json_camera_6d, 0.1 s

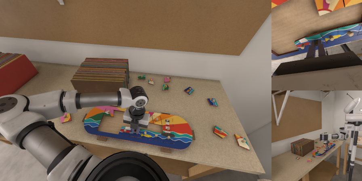R -1 200 568, -4 79 62, 97 18 -17, 10. Base. Head -10 47. Camera 596, 0 -68 -73
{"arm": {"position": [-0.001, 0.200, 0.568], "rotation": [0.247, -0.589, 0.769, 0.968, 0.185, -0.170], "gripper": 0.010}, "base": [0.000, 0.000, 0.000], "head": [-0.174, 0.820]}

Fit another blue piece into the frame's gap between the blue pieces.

{"arm": {"position": [-0.001, 0.203, 0.571], "rotation": [0.247, -0.590, 0.769, 0.968, 0.185, -0.170], "gripper": 0.000}, "base": [0.000, 0.000, 0.000], "head": [-0.172, 0.820]}
